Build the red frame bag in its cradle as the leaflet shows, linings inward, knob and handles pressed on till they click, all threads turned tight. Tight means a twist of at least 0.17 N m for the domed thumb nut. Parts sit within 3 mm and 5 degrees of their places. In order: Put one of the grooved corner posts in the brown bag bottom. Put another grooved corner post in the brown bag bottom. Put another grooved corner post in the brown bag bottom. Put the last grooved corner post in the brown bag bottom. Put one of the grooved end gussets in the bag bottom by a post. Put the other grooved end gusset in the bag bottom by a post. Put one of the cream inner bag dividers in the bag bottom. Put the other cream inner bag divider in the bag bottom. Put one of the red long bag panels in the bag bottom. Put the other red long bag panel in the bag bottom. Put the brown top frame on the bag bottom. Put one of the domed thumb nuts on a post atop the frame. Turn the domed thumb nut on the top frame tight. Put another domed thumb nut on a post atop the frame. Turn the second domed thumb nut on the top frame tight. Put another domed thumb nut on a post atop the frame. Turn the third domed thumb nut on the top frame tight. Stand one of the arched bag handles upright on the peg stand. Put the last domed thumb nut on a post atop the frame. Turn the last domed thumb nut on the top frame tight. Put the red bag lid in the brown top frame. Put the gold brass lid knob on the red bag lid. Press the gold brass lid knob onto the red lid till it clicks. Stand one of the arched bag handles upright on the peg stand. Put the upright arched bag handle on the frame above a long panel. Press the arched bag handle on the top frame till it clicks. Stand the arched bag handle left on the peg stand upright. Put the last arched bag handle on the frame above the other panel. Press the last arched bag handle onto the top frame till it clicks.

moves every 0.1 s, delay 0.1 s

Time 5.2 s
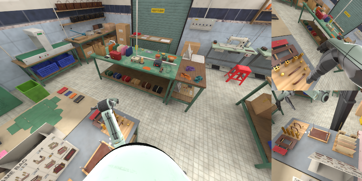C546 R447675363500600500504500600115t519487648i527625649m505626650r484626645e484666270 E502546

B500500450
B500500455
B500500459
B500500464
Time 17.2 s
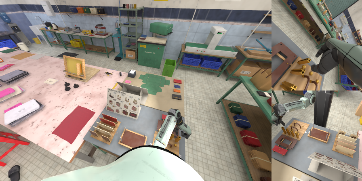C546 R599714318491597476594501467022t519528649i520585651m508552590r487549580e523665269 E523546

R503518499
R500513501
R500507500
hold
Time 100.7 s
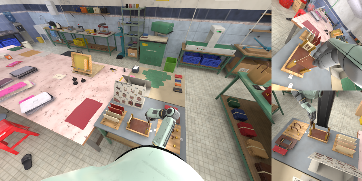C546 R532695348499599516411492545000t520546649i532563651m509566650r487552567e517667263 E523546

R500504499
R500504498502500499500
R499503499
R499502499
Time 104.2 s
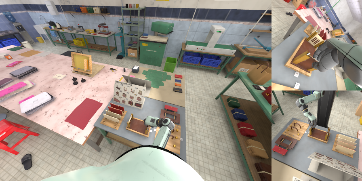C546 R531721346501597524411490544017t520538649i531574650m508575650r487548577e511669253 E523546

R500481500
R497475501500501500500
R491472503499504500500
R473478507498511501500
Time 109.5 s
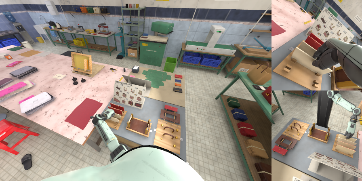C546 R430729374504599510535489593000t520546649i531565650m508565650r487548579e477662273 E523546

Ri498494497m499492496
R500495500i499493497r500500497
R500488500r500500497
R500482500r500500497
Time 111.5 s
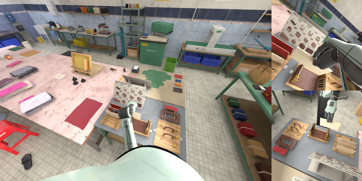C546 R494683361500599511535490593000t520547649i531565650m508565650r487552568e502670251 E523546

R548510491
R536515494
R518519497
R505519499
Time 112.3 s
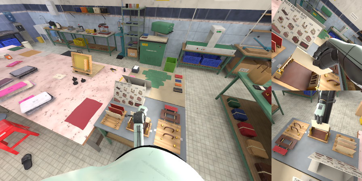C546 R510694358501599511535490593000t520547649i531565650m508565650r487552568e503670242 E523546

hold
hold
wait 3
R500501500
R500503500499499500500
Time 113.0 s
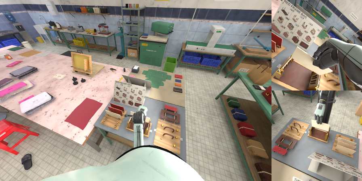C546 R510694358501599511535490593000t520547649i531565650m508565650r487552568e503670242 E523546

R500504500498499500500
R501504500
R501505500
R501506499
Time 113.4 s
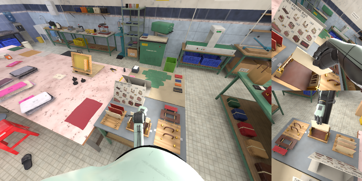C546 R510696358500600509534491594000t520547649i531565650m508565650r487552568e503670242 E523546

R501505499
R501505499
R500505500500500499500
R498505501499500498500t502516494
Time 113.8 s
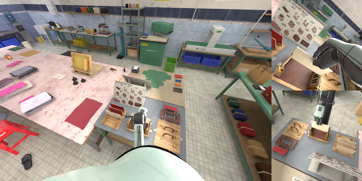C546 R510699358501600509534491594000t520547649i531565650m508565650r487552568e503670241 E523546

R497505501499500498500
R498504501
R499502501500500499500
hold
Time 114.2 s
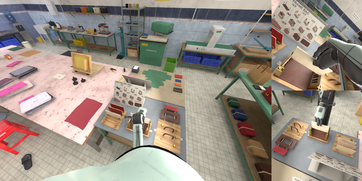C546 R510700358503600508534491594000t520547649i531565650m508565650r487552568e503670241 E523546

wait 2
R500500499
R499501499500500499500
R499503500
R500506500
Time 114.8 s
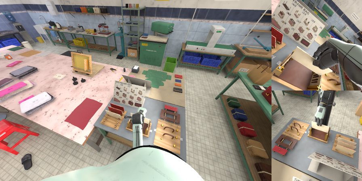C546 R509701358504600508534491594000t520547649i531565650m508565650r487552568e503670241 E523546

R500507500
R500507500
R500507500
R500507500
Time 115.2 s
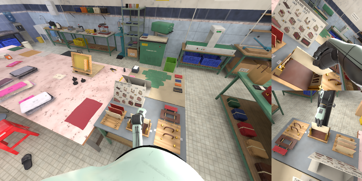C546 R509704358504600508533491594000t520547649i531565650m508565650r487552568e503670240 E523546

hold
hold
hold
R500511500
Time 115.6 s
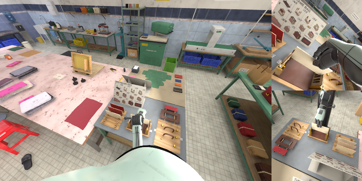C546 R509705358504600508533491594000t520547649i531565650m508565650r487552568e503670240 E523546

R500522500
R500529499
R500531499
R500526499
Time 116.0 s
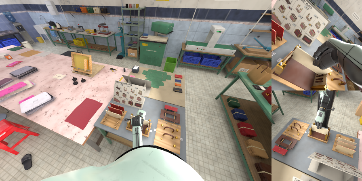C546 R509716358504600508533491594000t520547649i531565650m508565650r487552568e503670238 E523546

R500519500
R500513500
R500509500
R500505500
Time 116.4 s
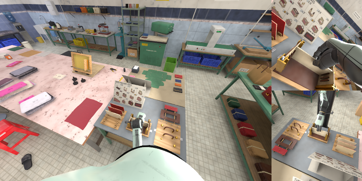C546 R509724358504600508533491594000t520547649i531565650m508565650r487552568e503670238 E523546

R500501500
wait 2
R500501500t501508498i499496499m500496498
Rt501500500i500499500m500499500
Rt500499500i500501500m500501500
R500500500
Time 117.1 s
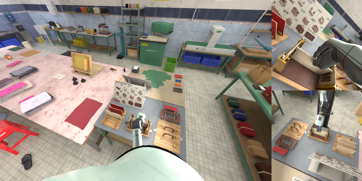C546 R509724359504600508533491594001t520545649i531566650m508565650r487552568e503670238 E523546

Rt500500499i500502500m500501500
R500499500t500499500m500502500
Rt500495500i500505500m500506500r500500501
Rt500495500m500506499r500498505
Rr500497508
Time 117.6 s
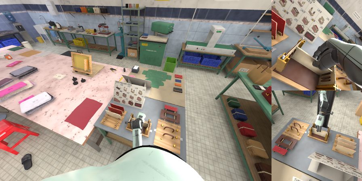C546 R509724358504600508534491594008t520542649i531569650m508570650r487552568e503670238 E523546

Rt500499500m500501500r500497508
R500498500t500499500i500502500m500501500r500499506
R500490500t500499500r500500504
R500481500r500500503
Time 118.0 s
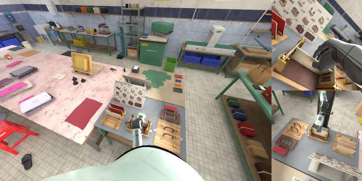C546 R509723358504600508533491594014t520540649i531573650m508573650r487549577e503670238 E523546

R497474501
R491472503
R474478509
R457486516
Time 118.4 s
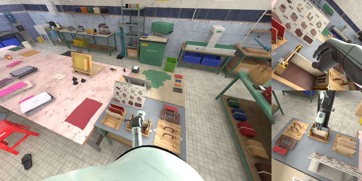C546 R506712360504600508534491594016t520539649i531573650m508573650r487548580e503670241 E523546

R447493519501500500500
R445498520
R445500519
R445501519501500500500
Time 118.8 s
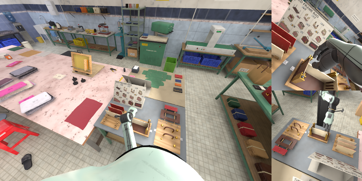C546 R483709368505599509534489594016t520539649i531573650m508573650r487548580e499670253 E523546

R445502519
R445502519501500501500
R445502519501500501500
R445503519501500501500
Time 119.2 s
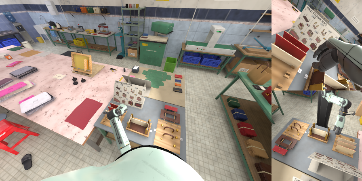C546 R459710377505599511534488593016t520539649i531573650m508573650r487548580e489666267 E523546

R447506518
R452510517501500501500
R467517511
R484521505
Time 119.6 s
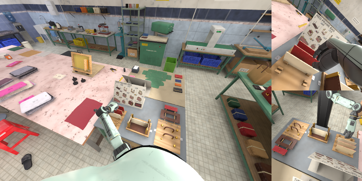C546 R437714385505599512535487593016t520539649i531573650m508573650r487548580e477660279 E523546

R495519502
R500513500
R501507500501500500500
hold
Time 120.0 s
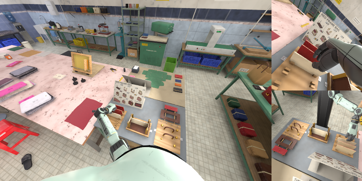C546 R434721385505599512535487593016t520539649i531573650m508573650r487548580e475659280 E523546

hold
hold
hold
hold
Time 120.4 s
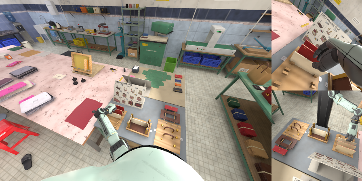C546 R434722385505599513535486593016t520539649i531573650m508573650r487548580e475659280 E523546

hold
hold
R501508499
R501515499500499500500
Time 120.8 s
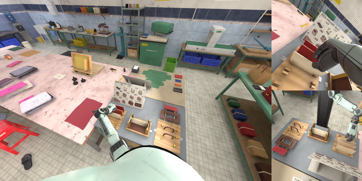C546 R434723385505599512535486593016t520539649i531573650m508573650r487548580e475659280 E523546

R501515500
R501512500
R500507500
hold
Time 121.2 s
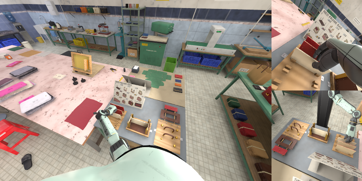C546 R434729385505599513534486593016t520539649i531573650m508573650r487548580e475659280 E523546

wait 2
Rt500503500i500497500m500497500
Rt500505500i500495500m500496500
Rm500496500
Rt500504500i500495500m500495500
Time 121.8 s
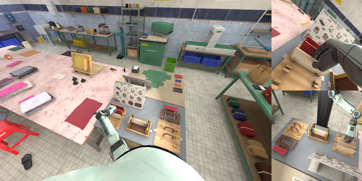C546 R434728385505599513534486593009t520542649i531570650m508570650r487548580e475659280 E523546

Rt500504500i500495500m500495500
Rt500504500i500495500m500495500
Rt500502500i499495500m500495500
Rt500503499i499498499m500499499
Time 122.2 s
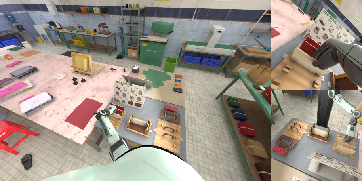C546 R434728385505599513534486593002t520545649i531566650m508566650r487548580e475659280 E523546

Rt501510497i498496498m500497498r500500497
Rt501516494i498495497m500495497r500500496
Rt501516494i499494497m499494497
Ri499492498m499493497r500500497
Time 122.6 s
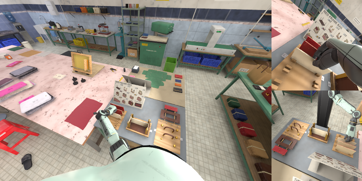C546 R434729385505599513534486593000t520547648i530565650m508565650r487549577e475659280 E523546

Ri499492497r500500497
Rr500500497
Rr500500497
R500495500r500501497
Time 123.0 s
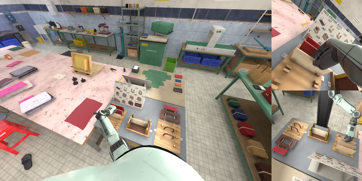C546 R434729385505599513534486593000t520546648i531565650m508565650r487549573e475659280 E523546

R500488500
R500482500i498493498r500501497
R501480500
R503474499
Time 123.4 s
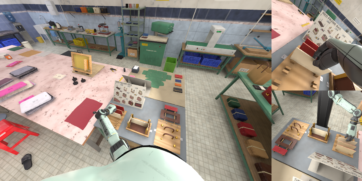C546 R434723385505599513534486593000t520546648i531565650m508565650r487550570e476659279 E523546

R506465497r500501498
R514460493
R525460489500500501500
R534464485
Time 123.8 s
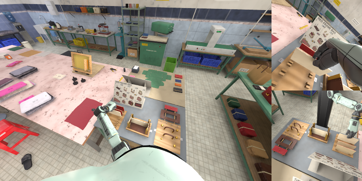C546 R439707383505599513534486593000t519546648i530565650m508565650r487551567e481662274 E523546

R541468482
R545473480
R547478479500501500500
R548482479
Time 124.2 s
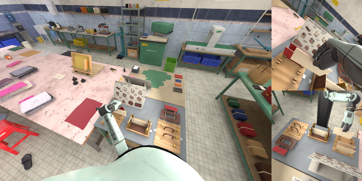C546 R457694375503599514534486593000t519546648i530565650m508565650r487551567e491667265 E523546

R549485478500500500500
R551488477
R552491477
R551493477500501500500
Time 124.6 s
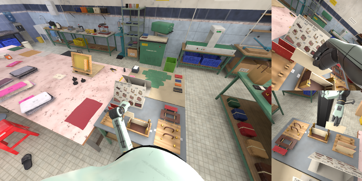C546 R478688365502599514534486593000t519546648i530565650m508565650r487551567e500670252 E523546

R550496478
R546498479500500500500
R540499482
R530500487
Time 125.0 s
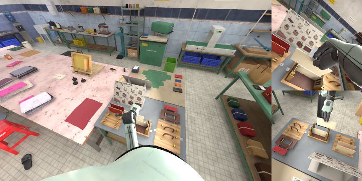C546 R499686355501599514534486593000t519546648i530565650m508565650r487551567e504670239 E523546

R520500491500501500500
R511500495
hold
hold
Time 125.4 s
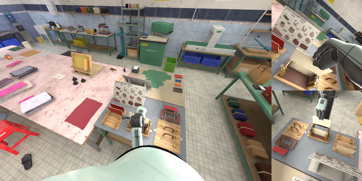C546 R507686352501599515535486593000t519546648i530565650m508565650r487551567e504670236 E523546

hold
R500502500
R500508500e500508501
R500515500e500516501
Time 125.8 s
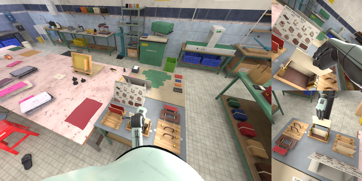C546 R507686352501599514535486593000t519546648i530565650m508565650r487551567e504671236 E523546

R500517500e500519501
R500513500e500515501
hold
hold
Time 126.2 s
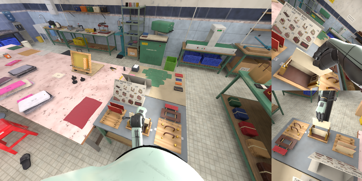C546 R507686352501599514535486593000t519546648i530565650m508565650r487551567e504670236 E523546

hold
hold
hold
hold
hold
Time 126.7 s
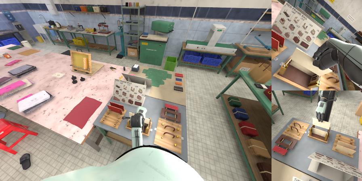C546 R507686352501599514535486593000t519546648i530565650m508565650r487551567e504670236 E523546

hold
R501503500499500500500
R501505500
R500505500499500501500
R500505500
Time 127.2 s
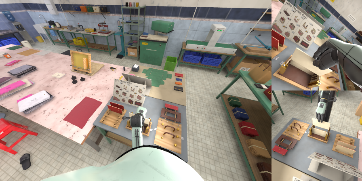C546 R507688352501599513535488593000t519546648i530565650m508565650r487551567e504670236 E523546

R501505500
R502505499
R502505499
R500505500500500499500
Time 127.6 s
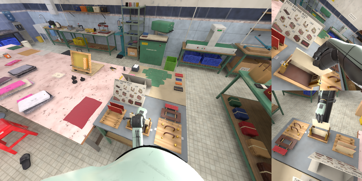C546 R508690351500599513535488593000t519546648i530565650m508565650r487551567e503670235 E523546

R499505500500500498500
R498504501500500498500
R497503501499500498500
R497503501
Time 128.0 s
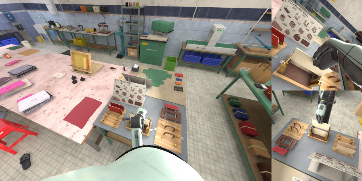C546 R507692352503599512535487593000t519546648i530565650m508565650r487551567e504670235 E523546

hold
R500501500
hold
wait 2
R500502500500500499500
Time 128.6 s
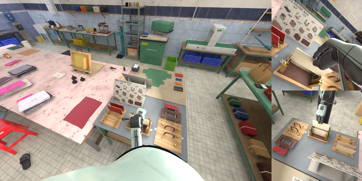C546 R507693352504599512535488593000t519546648i530565650m508565650r487551567e504670235 E523546

R500504500
R500506499
R500507500
R500508500
